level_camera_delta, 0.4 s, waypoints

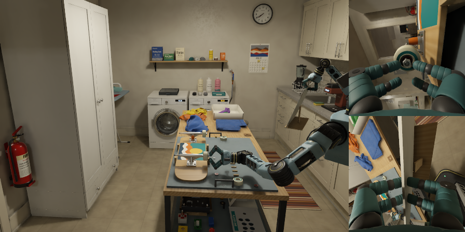R 956 327 1862, -36 90 24, 75 44 -50, 0, tips 19 -7 107, 19 5 107, -19 6 107, -19 -7 108. L 187 628 1385, -99 0 10, -1 99 -13, 19, tips 19 17 109, 19 -17 109, -19 -17 109, -19 18 109. Base. Camera 738, 0 26 96, 100 1 0

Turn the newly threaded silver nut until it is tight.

R500499500500500500500t500510491i500487489m500487489r500516482 L501518507624500488501t500500500i500500500m500499500r500500499 B500500500
